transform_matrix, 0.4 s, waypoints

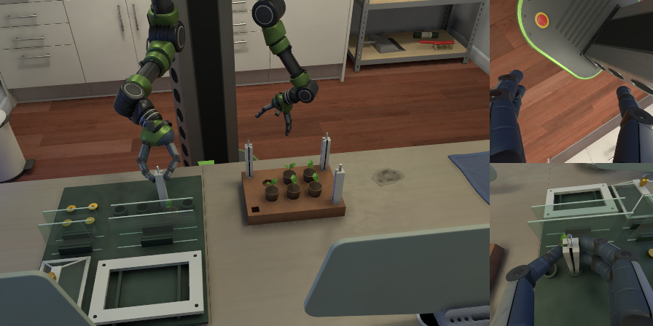R 499 -444 883, 74 -35 -58, -43 -90 0, 19, tips 0 -18 145, 12 20 147, -12 17 147. L 78 217 561, -28 -20 -94, -77 -53 34, 126, tips 0 75 145, 12 -74 147, -12 -74 147. Base. Camera 1385 -709 1640, -67 40 -63, 53 85 -3
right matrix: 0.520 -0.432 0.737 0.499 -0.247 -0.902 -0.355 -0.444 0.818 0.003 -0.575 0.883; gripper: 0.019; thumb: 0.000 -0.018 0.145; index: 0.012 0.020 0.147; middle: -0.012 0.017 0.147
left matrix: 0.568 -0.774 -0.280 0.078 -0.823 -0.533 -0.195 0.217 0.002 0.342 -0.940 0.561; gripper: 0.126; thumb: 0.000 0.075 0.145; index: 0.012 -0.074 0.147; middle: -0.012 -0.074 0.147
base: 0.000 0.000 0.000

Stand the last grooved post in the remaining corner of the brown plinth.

right matrix: 0.520 -0.432 0.737 0.499 -0.247 -0.902 -0.355 -0.444 0.818 0.002 -0.575 0.883; gripper: 0.002; thumb: 0.000 -0.009 0.142; index: 0.012 0.012 0.145; middle: -0.012 0.010 0.145
left matrix: 0.568 -0.774 -0.281 0.078 -0.823 -0.532 -0.197 0.217 0.003 0.343 -0.939 0.561
